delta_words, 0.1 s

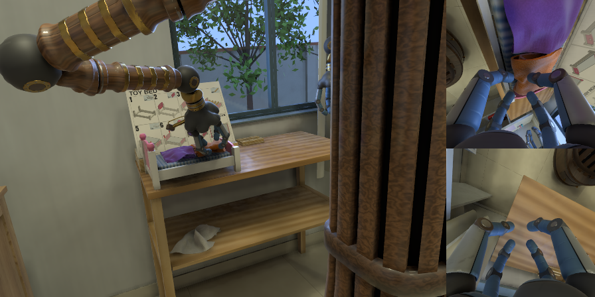R 477 234 1358, 0 100 0, -100 0 0, 44, tips 0 -32 179, 32 0 179, 0 32 179, -31 0 179. L -62 266 1068, 18 85 50, -88 -8 46, 47, tips 0 33 179, 33 0 179, 0 -33 179, -33 0 179. Base. Camera 1144, -2 26 97, 100 8 0

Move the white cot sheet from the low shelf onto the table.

R right 0 close 1t500500500i500500500m500500500r500500500 L right 1 near 2 tipnear 1 tipright 1 close 1i500500500m500500500r501500500 B500500500
